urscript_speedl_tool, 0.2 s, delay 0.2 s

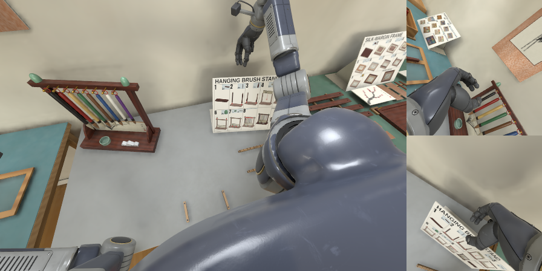R 178 340 610, 5 93 -37, -22 37 90, 35, tips 15 22 125, 24 72 126, 7 72 126, -10 40 66, -22 39 60. L -571 335 148, 17 3 98, 99 -2 -17, 22, tips 15 -29 124, 24 -65 125, 6 -65 125, -10 -41 66, -21 -39 60. Base. Head -30 57. Camera 673, 0 84 54, 100 0 0

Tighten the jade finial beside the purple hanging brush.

speedl(in_tool([-0.140, 0.039, 0.040, 0.24, 0.07, 0.27]), a=5) # right
rq_move(162) # right
set_thumb([0.000, 0.000, 0.000]) # right
set_index([0.000, 0.000, 0.000]) # right
set_middle([0.000, 0.000, 0.000]) # right
set_ring([0.000, 0.000, 0.000]) # right
set_little([0.000, 0.000, 0.000]) # right
speedl(in_tool([0.000, 0.000, 0.000, 0.00, 0.00, 0.00]), a=5) # left
rq_move(197) # left
set_thumb([0.000, 0.000, 0.000]) # left
set_index([0.000, 0.000, 0.000]) # left
set_middle([0.000, 0.000, 0.000]) # left
set_ring([0.000, 0.000, 0.000]) # left
set_little([0.000, 0.000, 0.000]) # left
set_base([0.000, 0.000, 0.00])
set_head([0.00, 0.00])
